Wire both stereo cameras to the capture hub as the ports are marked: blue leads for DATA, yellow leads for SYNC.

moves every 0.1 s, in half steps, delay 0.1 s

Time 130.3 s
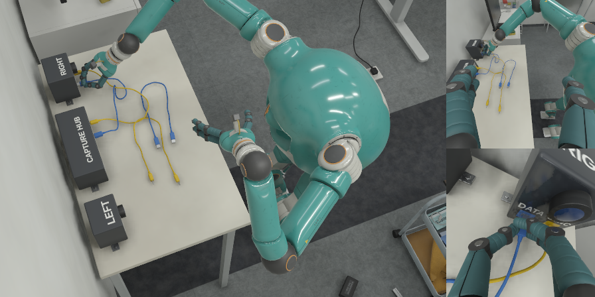C561 R390892527430568480442462572000t500491645i512497643m488514647e482815579 L509809441466547581593507535126t500575645i512426647m488426647e549844359

R487502493506500503500t500523487i500489493m500472485
R487500493t500525485i500487492m500469483
R485502493502500502500t500528483i500485491m500466481
R485502491502500502500t500529481i500485490m500465479
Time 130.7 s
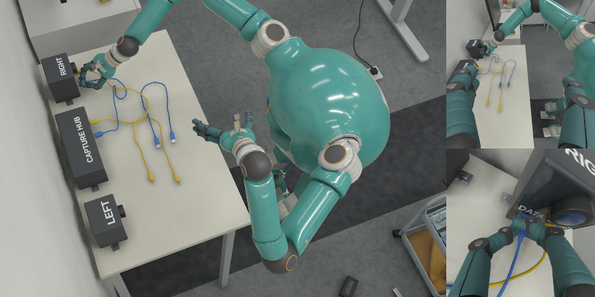C561 R389892526429568483443458571000t500492644i512495641m488514647e481815578 L509809441466547581593507535126t500575645i512426647m488426647e549844359

R483500492t500528482
R481500492502500502500
R481502490502500504500t500531478m500469484
hold
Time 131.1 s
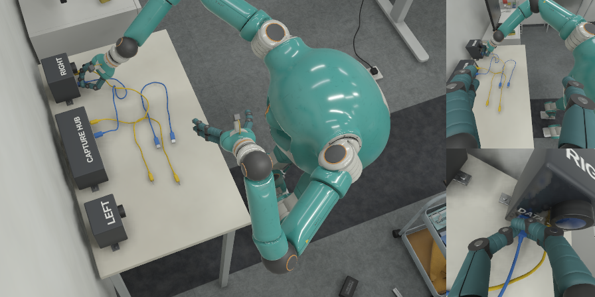C561 R388892526428568484444457571000t500492644i512494641m488514646e480815577 L509809441466547581593507535126t500575645i512426647m488426647e549844359

hold
R492502497
R498502498
hold
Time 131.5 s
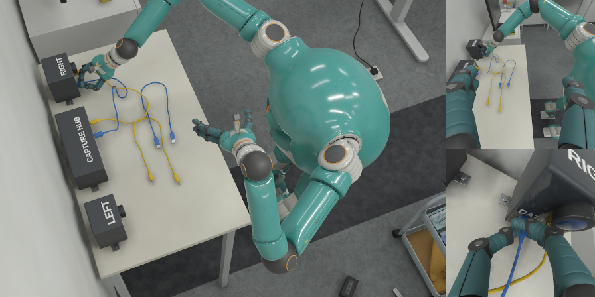C561 R388892526428567485444456571000t500493643i512494641m488515647e480816576 L509809441466547581593507535126t500575645i512426647m488426647e549844359

R496502498500498500500
hold
hold
R500502500
Rt500523486i500489493m500474489
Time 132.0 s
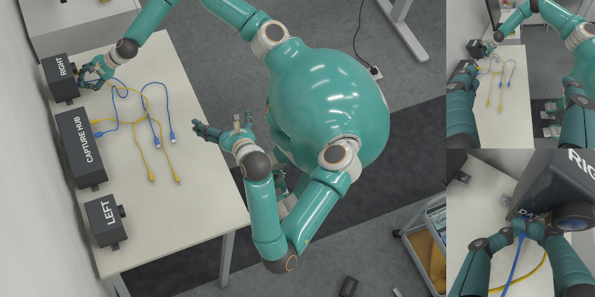C561 R388892526428567484444456570000t500493643i512494641m488515647e480816577 L509809441466547581593507535126t500575645i512426647m488426647e549844359

R500502502t500508496i500496498m500491497
R498502504t500499500i500501500m500501500
R499502506t500498500i500502500m500502500
R497500506t500498500i500503500m500503500
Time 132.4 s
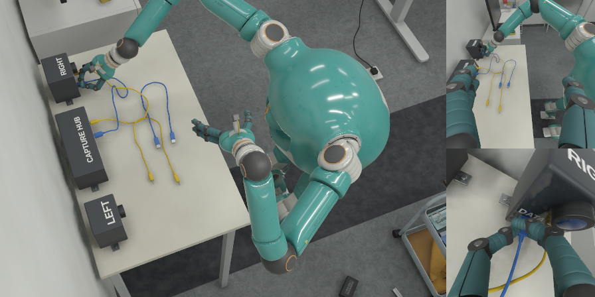C561 R388892526428567484444456570000t500491644i512495641m488516647e481816577 L509809441466547581593507535126t500575645i512426647m488426647e549844359

R497498506t500497499i500504500m500504499
R499494506t500490501i500519504m500507500
R511482509t500488501i500521505m500504500
R525466509i500517504m500499500
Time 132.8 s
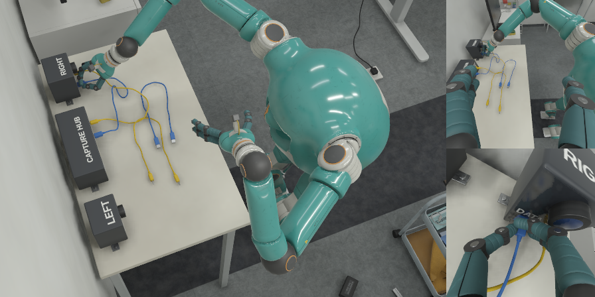C561 R388891527428567484444456570008t500486644i512501642m488520647e481815578 L509809441466547581593507535126t500575645i512426647m488426647e549844359

R541448508500496500500t500492501i500521503m500503500
R559444502498492500500i500516502
R575454490498484498500i500508501
R588464477498474496500t500499500
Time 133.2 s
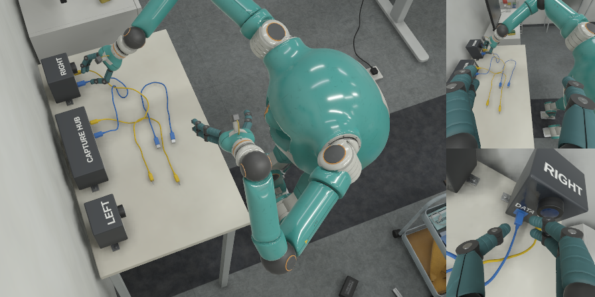C561 R397882529428567482442456569032t500475645i512523646m488523647e489812587 L509809441466547581593507535126t500575645i512426647m488426647e549844359

R595472470496470496500i500499500
R595476468496470496500i500499500
R595476464496468496500
R592478460496466496500
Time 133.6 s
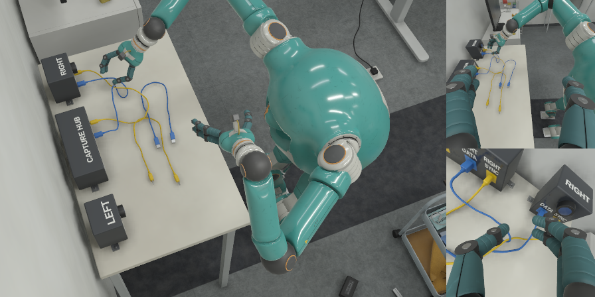C561 R417875523435568466428459556034t500474645i512525647m488525647e502814598 L509809441466547581593507535126t500575645i512426647m488426647e549844359

R590480455496464496500e539520526
R585482449495462494500
R580486440497458492500
R573490432497456492500
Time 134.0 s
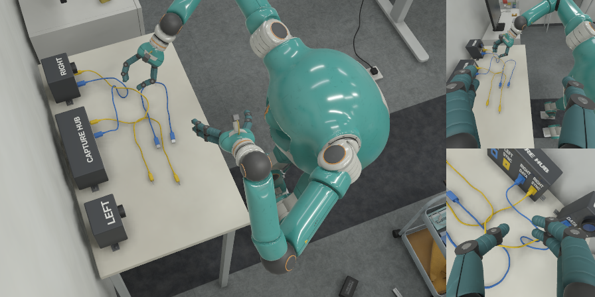C561 R438871513449568448414463536034t500474645i512525647m488525647e511818604 L509809441466547581593507535126t500575645i512426647m488426647e549844359

R564496423497456494500
R556502416497454494500
R541508409497452492500
R526516405499454492500e420462430
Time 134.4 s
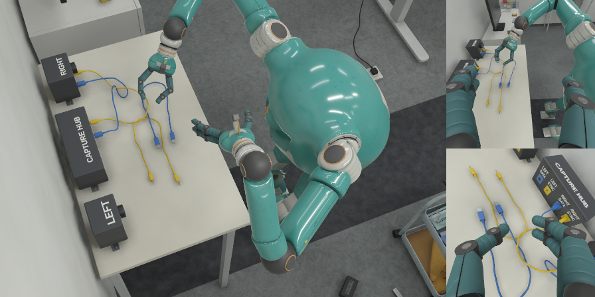C561 R454869497472570434406467505034t500474645i512525647m488525647e505815600 L509809441466547581593507535126t500575645i512426647m488426647e549844359

R512526402499456494500
R498534404499458494500
R484542407501462494500
R475544408502464496500e420542406
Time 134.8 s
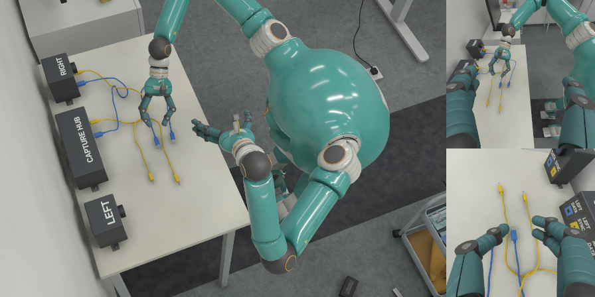C561 R458875475500570429408473473034t500474645i512525647m488525647e487808582 L509809441466547581593507535126t500575645i512426647m488426647e548844359

R473546408500466496500e426572407
R473546412499468494500e438584410 Le500504500
R477538432500476496500e458574424
R483526453500484498500e477560448
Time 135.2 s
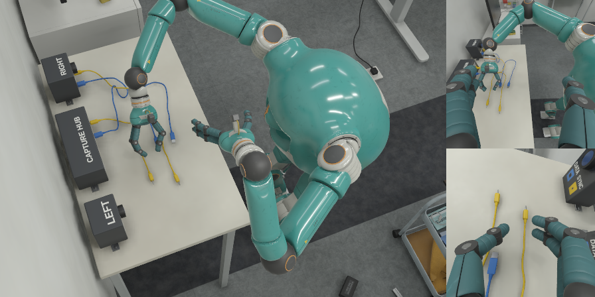C561 R454885455522570432417477449034t500474645i512525647m488525647e471822560 L509809441466547581593507535126t500575645i512426647m488426647e549844359

R492514479500492500500e489536475
hold
R498500500
hold
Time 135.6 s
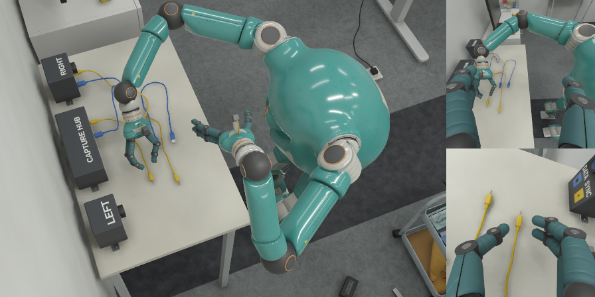C561 R452888448529570434421478443034t500474645i512525647m488525647e468831553 L509809441466547581593507535126t500575645i512426647m488426647e548844359

R500502498t500504500i500496500m500495500
R505514491t500505500i500495500m500494500e497514494
R508528483i500495500e495530486
R510532479500498502500t500501500i500499500m500498500e494536483
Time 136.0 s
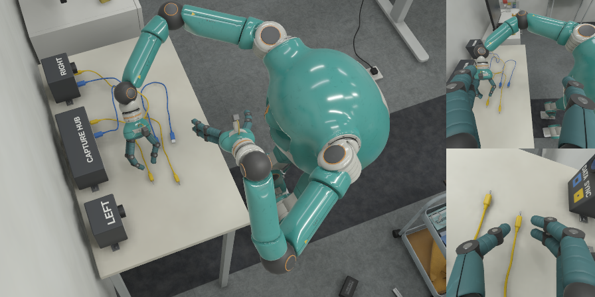C561 R452889448528570434421478443029t500477645i512523647m488522647e467831552 L509809441466547581593507535126t500575645i512426647m488426647e548844359

R508532481t500508498i500494499m500493498e497536486
R505528489t500503500i500497500m500496500e499532492
R502522498t500504500i500495500m500495500e500524498
R500512500t500503501i500496500m500496500e500516500
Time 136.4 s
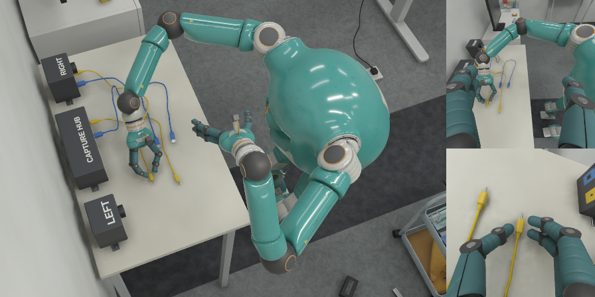C561 R454896444528570434422477442018t500482644i512518646m488516646e467839550 L509809441466547581593507535126t500575645i512426647m488426647e549844359

R500506500i500496500m500495500e500514500
R498500500t500504500i500496500m500495500
Rt500505500i500496500m500496500
Rt500502500i500496500m500495500
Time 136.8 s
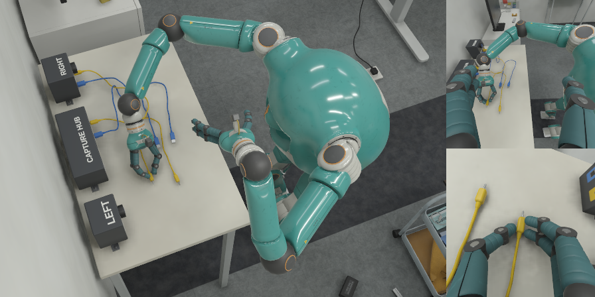C561 R454898444528570434422477442011t500485645i512514646m488512647e467842550 L509809441466547581593507535126t500575645i512426647m488426647e548844359

Rt500499500i500496500m500500499
Ri500496500m500500499
Ri500495500
Ri500495500
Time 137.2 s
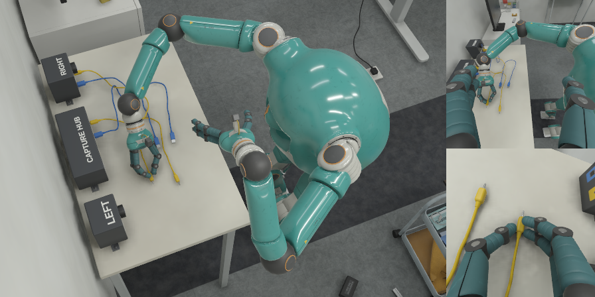C561 R453898444528570434422477442008t500485646i512509646m488512647e467842550 L509809441466547581593507535126t500575645i512426647m488426647e548844359

Rt500507498i500496499m500496499
Rt500521490i500487493m500484493
Rt500532481i500478487m500475487
Rt500532478i500478485m500470483
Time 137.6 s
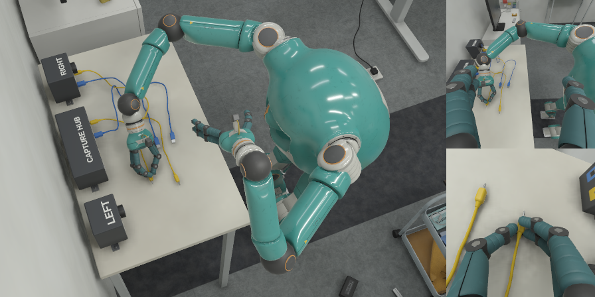C561 R453898444528570434422477442001t500489644i512503645m488512646e467842550 L509809441466547581593507535126t500575645i512426647m488426647e548844359

Rt500529481i500482489m500468482
Ri500485490
Rt500527482m500467481
R500496500
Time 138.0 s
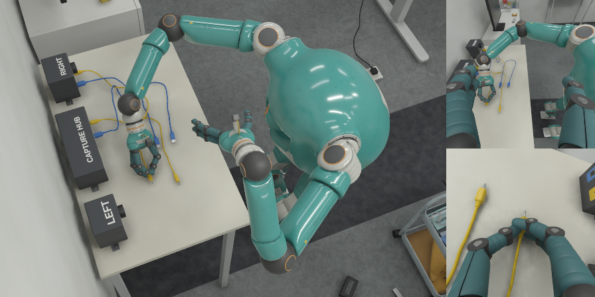C561 R453898444528570434422477442000t500493643i512495641m488513647e467842550 L509809441466547581593507535126t500575645i512426647m488426647e548844359

R500478500500506500500
R500460502500514500500
R495454509500524502500
R487456513498536504500
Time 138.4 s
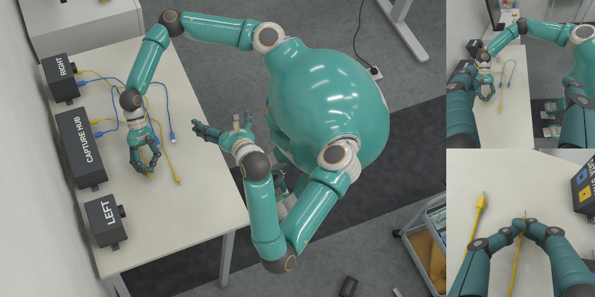C561 R453892444523570432418477448000t500493643i512495641m488513647e467839552 L509809441466547581593507535126t500575645i512426647m488426647e548844359

R480470520499546506500
R474484525501550506500t500527483m500466480
R474490525501548506500
R478492522500546504500
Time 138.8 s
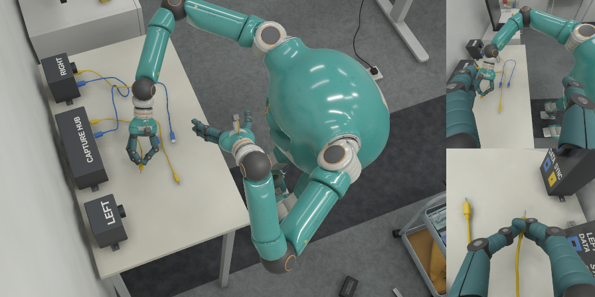C561 R447887449495571429406473479000t500493643i512495641m488513647e470827560 L509809441466547581593507535126t500575645i512426647m488426647e548844359

R480494520500546504500
R476494521501548506500e503506510 Le500502500
R470494523501552506500e498522504
R468496523501554506500e496516496
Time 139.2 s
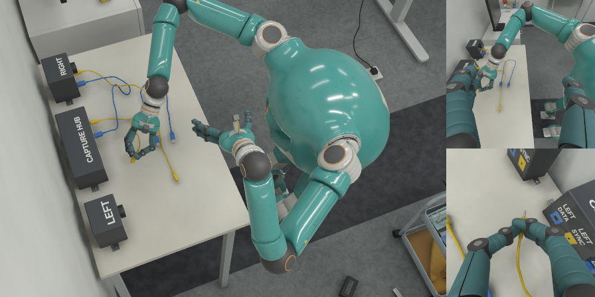C561 R442885454468570436406469513000t500493643i512495641m488513647e471822562 L509809441466547581593507535126t500575645i512426647m488426647e548844359

R470498521503556506500t500526484
R470498519503556506500
R472506521503556506500
R472502521505554506500
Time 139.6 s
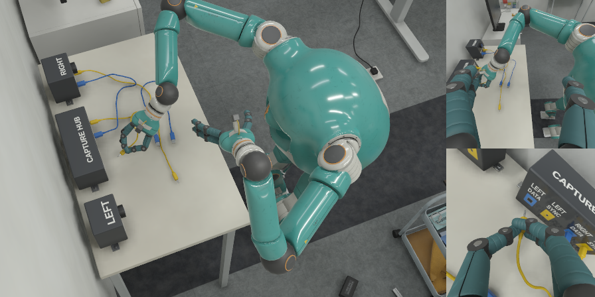C561 R434885459442569457421464549000t500492643i512495641m488512647e470826558 L509809441466547581593507535126t500575645i512426647m488426647e548844359

R472508517505548506500e486502443
R471516509504540504500m500465479e488502445
R470524503502526502500e492510457
R472532497500512502500
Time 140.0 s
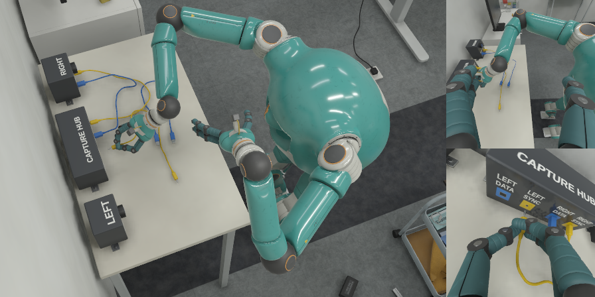C561 R428887462429568481442460571000t500492643i512495641m488512647e467828548 L509809441466547581593507535126t500575645i512426647m488426647e549844359

R479526494
R492512497
R498502500
hold
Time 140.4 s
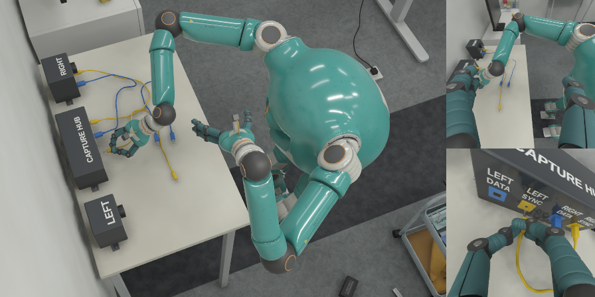C561 R424892461428567483445460573000t500492643i512495641m488512647e466831544 L509809441466547581593507535126t500575645i512426647m488426647e548844359

hold
R496500498502502496500
R494500497503504492500t500525485m500465478
R491500495503504494500
R489500495
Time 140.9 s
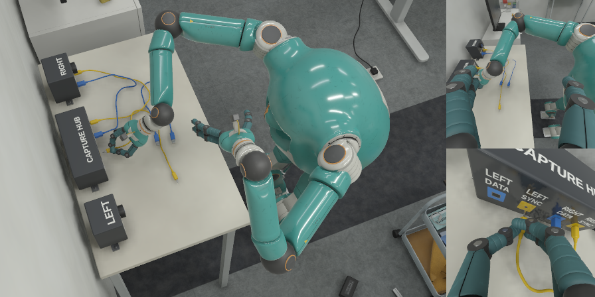C561 R423892461430570485445460573000t500492643i512495641m488512647e466830543 L509809441466547581593507535126t500575645i512426647m488426647e548844359

R485500495
R485500495
R485500493
R483500494
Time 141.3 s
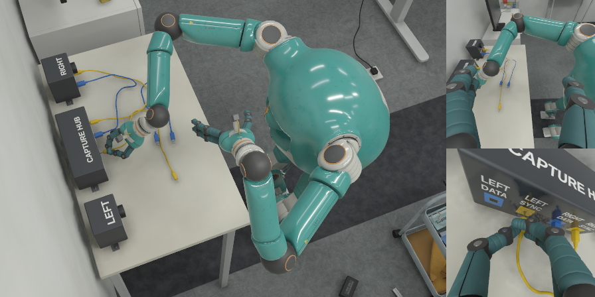C561 R420892460430571486445460573000t500492643i512495641m488512646e466831541 L509809441466547581593507535126t500575645i512426647m488426647e548844359

R481500494500500500500
R485502495
R485500495
R483502496
